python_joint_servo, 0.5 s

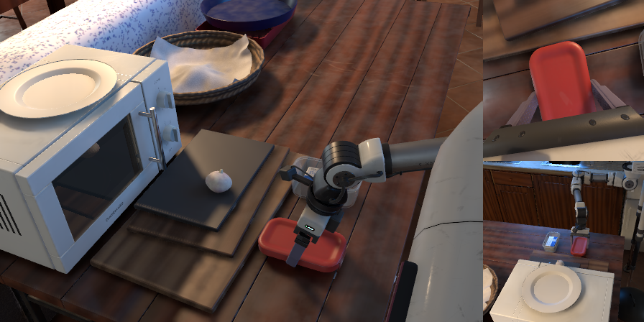R joints 2 93 -100 112 -97 63 22, 511 440 810, -1 31 -95, 100 0 -1, 97. Torso joints 594. Camera -158 212 1561, 70 37 -61, 42 -91 -6
arm.servo_j([0.026, 1.621, -1.741, 1.946, -1.692, 1.093, 0.384])
arm.gripper.move(0.097)
torso.move(0.594)

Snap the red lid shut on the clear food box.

arm.servo_j([0.057, 1.693, -1.610, 1.808, -1.506, 1.191, 0.188])
arm.gripper.move(0.087)
